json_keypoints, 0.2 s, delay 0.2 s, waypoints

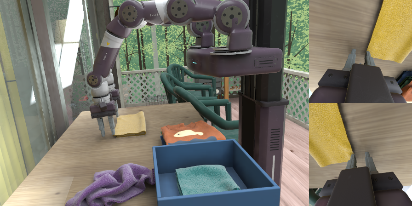R 513 -192 26, -6 1 -100, 100 0 -6, 30. L 512 42 24, -6 0 -100, -100 1 6, 30. Base. Camera 368 963 373, -6 -96 -26, -99 8 -8
{"right": {"points": [520.4, -193.2, 145.8, 488.1, -192.5, 27.6, 537.6, -192.5, 24.5]}, "left": {"points": [519.6, 42.0, 144.0, 487.0, 42.1, 25.9, 536.9, 41.8, 22.7]}, "base": [0.0, 0.0, 0.000]}

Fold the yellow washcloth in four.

{"right": {"points": [520.4, -193.3, 151.8, 488.1, -192.5, 33.6, 537.6, -192.5, 30.5]}, "left": {"points": [519.5, 41.9, 150.1, 487.0, 42.1, 31.9, 536.9, 41.8, 28.7]}, "base": [-0.1, -0.1, 0.000]}
